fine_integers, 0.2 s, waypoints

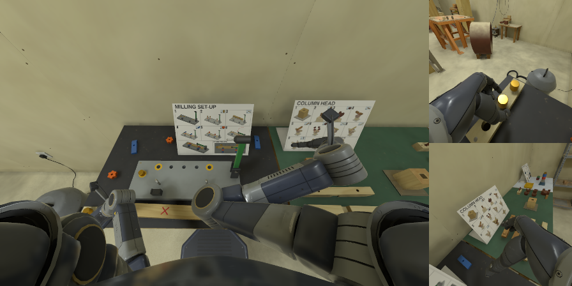R 400 -340 302, 63 11 -77, 17 -98 0, 96, tips 15 -12 123, 21 106 124, 4 106 125, -13 107 122, -28 104 102. L 226 507 22, 35 48 -81, 81 -58 1, 27, tips 15 -17 124, 15 -75 126, 7 -43 74, -10 -40 66, -22 -39 59. Base. Head 0 54. Camera 105 1 715, 58 0 -81, 0 -100 0
40019,-33965,30239,-28899,-2521,-10422,9600,1496,-1204,12306,2111,10565,12424,396,10633,12532,-1254,10668,12163,-2814,10436,10223,22626,50655,2230,-24415,-12543,-8059,2699,1539,-1710,12437,1488,-7488,12553,658,-4329,7428,-978,-4026,6612,-2163,-3935,5949,0,0,0,-6,9500

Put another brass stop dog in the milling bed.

39999,-33961,30247,-28901,-2523,-10424,9600,1492,-1200,12307,2112,10562,12425,393,10631,12533,-1256,10666,12164,-2815,10434,10224,22586,50678,1935,-24434,-12494,-7925,1317,1481,-2549,12441,1503,-6197,12562,659,-4330,7439,-987,-4043,6562,-2147,-3937,5958,26,-36,-3,-10,9499
